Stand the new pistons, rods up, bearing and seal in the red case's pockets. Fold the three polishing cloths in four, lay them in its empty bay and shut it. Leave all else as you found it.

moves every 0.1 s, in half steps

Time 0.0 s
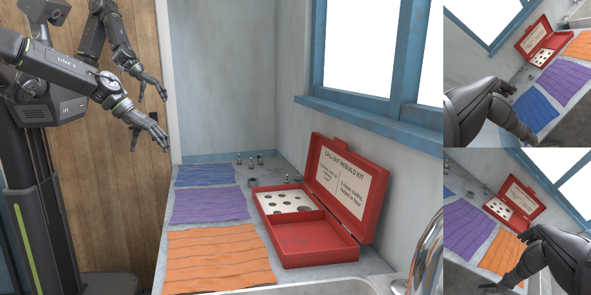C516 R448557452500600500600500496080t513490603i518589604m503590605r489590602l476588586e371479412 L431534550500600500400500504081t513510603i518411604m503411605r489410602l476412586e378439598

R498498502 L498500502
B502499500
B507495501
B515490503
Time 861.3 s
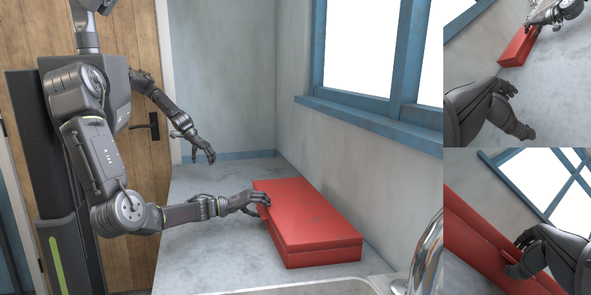C516 R529613461582557507557418506041t512513605i518567606m503567605r490566602l477568592e441578397 L477603552505600497413506549072t513503604i517418605m504418605r490418602l476418589e408519605

hold
R500506498
R500508498i500498500
Ri500497500m500497500
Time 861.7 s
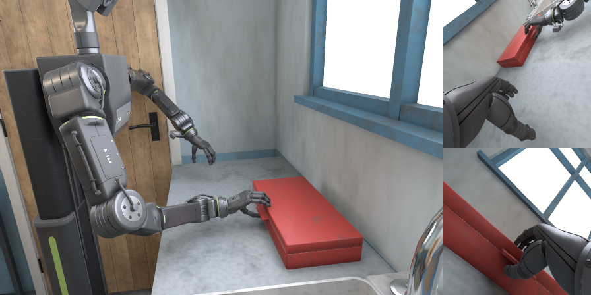C516 R529613461582557507557418506042t512513605i518568606m503568605r490566602l477568592e441578398 L477603552505600497413506549072t513503604i517418605m504418605r490418602l476418589e408519605

R500506498i500496499
Rm500495499
Ri500495499
hold
Ri500494500m500494500
hold
Ri500494500m500493500r500499500
Ri500494500m500493499
Ri500493500
Rm500492499
hold
Ri500493499
Rm501492499
R500508498i500493499m501491498
R500512498i500493499
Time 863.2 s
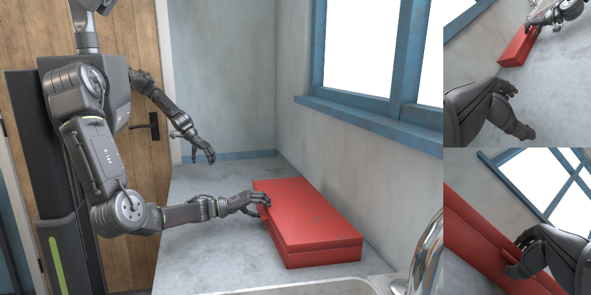C516 R529613461582556507556417506041t512513605i518566605m504567606r490566602l477568592e441578398 L477603552505600497413506549072t513503604i517418605m504418605r490418602l476418589e408519605

R500514498
R498518498i500492499
R500518498m500490498
R500520498m500489498
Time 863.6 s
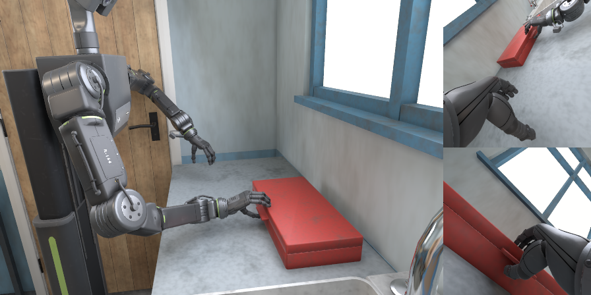C516 R529613461583556507556417506042t512513605i518568605m504569605r490567602l477568592e441578398 L477603552505600497413506549072t513503604i517418605m504418605r490418602l476418589e408519605

R500522498m500488498r500499500
R500524498i499489499m500487498
R502524498i499488499m500486498
R502524498i500487499m500484498r500497500
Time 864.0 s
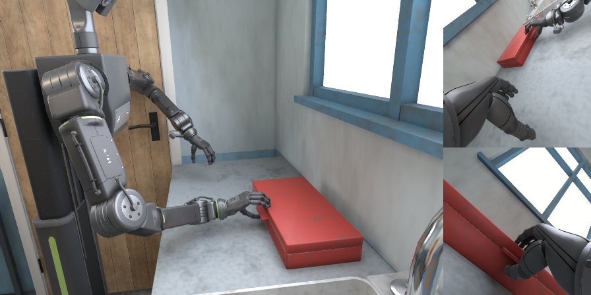C516 R529614461583555507555417506044t512513605i517570605m503571605r489569602l477568592e441578399 L476603552505600497413506549072t513503604i517418605m504418605r490418602l476418589e408519605

Ri500485499m501483497r500496500 L504500498
Ri500484499m501482497r500495500
Rm501481497
Ri500482498m501480496r500494500
Rm501479496r500494499
Ri499481497m500478495r500493499
Ri499480497m500477495
hold
Ri500480497m501476494r501493499
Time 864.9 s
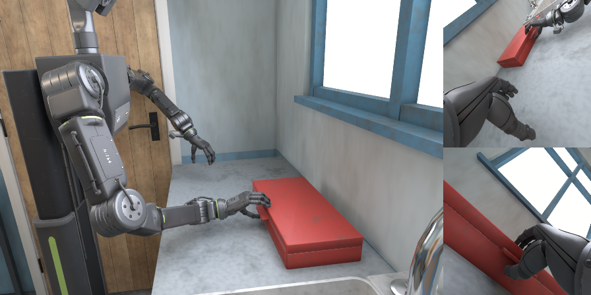C516 R529614461584554507554416506043t513513605i517568605m503569606r489567602l477568592e442579399 L476603552505600497413506549072t513503604i517418605m504418605r490418602l476418589e408519605

Ri500480497
R502524498i500479497m501476494
R502520498i500479496m501475493
R502514498
R500510498i499479496
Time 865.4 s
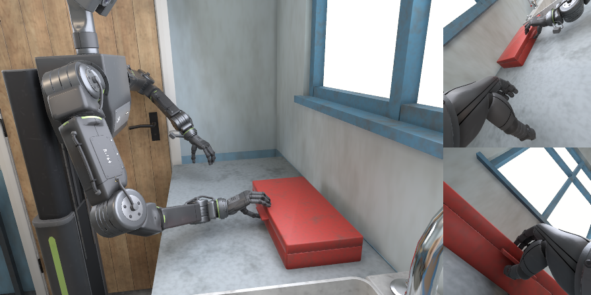C516 R529613461583555507555416506040t513513605i518565605m504567606r490564602l477568592e442578399 L477603552505600497413506549072t513503604i517418605m504418605r490418602l476418589e408519605

R500506498i499480496m501476492
R498504498
R496502498i500484496r500499500
R494502498r500503501
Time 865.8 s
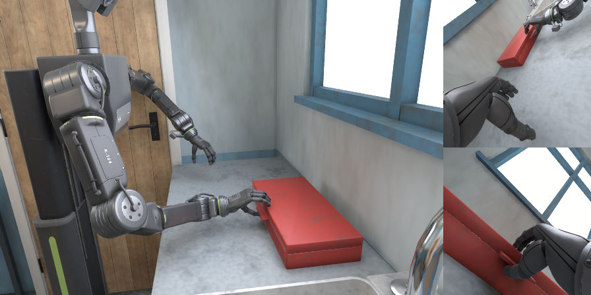C516 R530611461582556507556417506034t512513605i518559605m505560605r490561601l477568592e442578398 L477603552505600497413506549072t513503604i517418605m504418605r490418602l476418589e408519605

R494502498i500488497m499483493r500505501
R490504497i499491498m499486494
R486504497i499493498m499488495
R478506495i499496499m500490496
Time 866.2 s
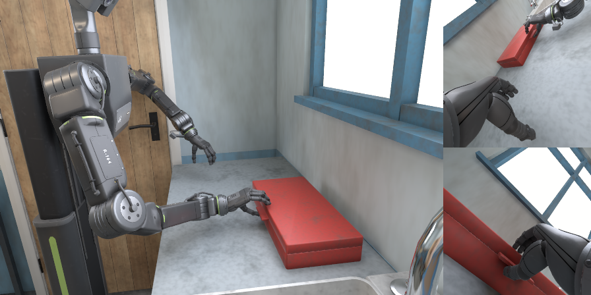C516 R529611461582557507556418506033t512512605i517557604m503557603r490566602l477568592e441578397 L477603552505600497413506549072t513503604i517418605m504418605r490418602l476418589e408519605

R472506495t500502500i500497499m501492497
R462506494i500499500m501494498
R456506494i500501500m501495499
R450500493i500505501m500507503
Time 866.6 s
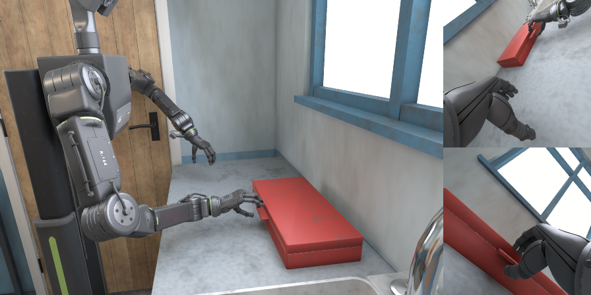C516 R523612460582557507557418506029t513513605i517557604m504553602r490566602l477568592e438578395 L477603552505600497413506549072t513503604i517418605m504418605r490418602l476418589e408519605

R448496493i500508501m500512503
R460494494i500507501m499511503
hold
hold
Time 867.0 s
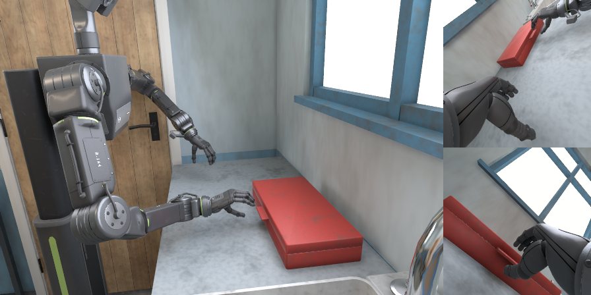C516 R517611460582557507557418506039t513513605i517565605m503565606r490566602l477568592e434578392 L477603552505600497413506549072t513503604i517418605m504418605r490418602l476418589e408519605

Rm500501500
hold
hold
R492496494500500504500t500495500i500505500m500505500r500505500l500504500 Lt500505500i500495500m500495500r500494500l500496498
